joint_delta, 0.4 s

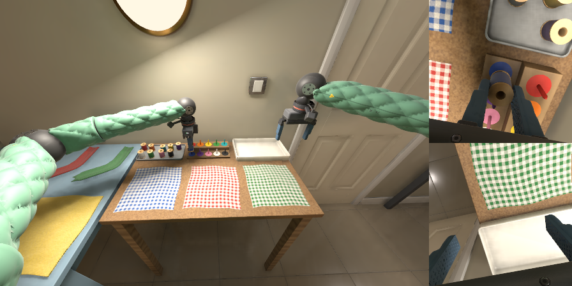R joints 96 67 -85 119 -83 98 -128, 656 -360 194, 0 0 -100, 0 100 0, 110. L joints 83 37 -83 102 86 -94 -26, 775 98 79, -1 0 -100, 100 -1 -1, 28. Torso joints 558. Base. Camera 150 -6 534, 81 -3 -58, -4 -100 0

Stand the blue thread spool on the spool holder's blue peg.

L492500497499492506499494
